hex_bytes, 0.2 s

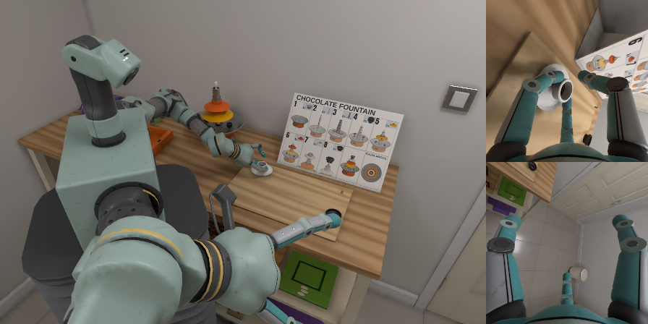R 73 374 269, 69 57 44, 70 -36 -62, 142, tips 0 -82 147, 71 41 147, -71 41 147. L 75 775 1056, 68 61 41, 34 -76 56, 40, tips 0 28 147, 17 -4 149, -33 -19 147. Camera 820, 0 59 81, 100 0 0

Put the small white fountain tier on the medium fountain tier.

8008008008008008000008008008008008008008008008007FB93A7137F38417CCD30800800800800800800800800800
